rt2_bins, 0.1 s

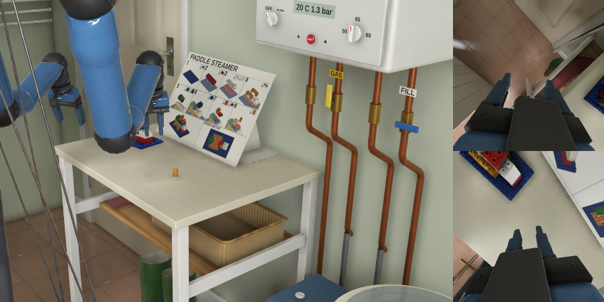R 504 -13 90, 19 13 -97, 72 -70 4, 32. L 526 383 42, 32 12 -94, 33 -94 -1, 72. Base. Camera -801 -1161 677, 78 52 -35, 56 -82 2

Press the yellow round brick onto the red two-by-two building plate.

0 117 111 127 130 127 108 169 128 128 128 128 128 128 59 128 128 128
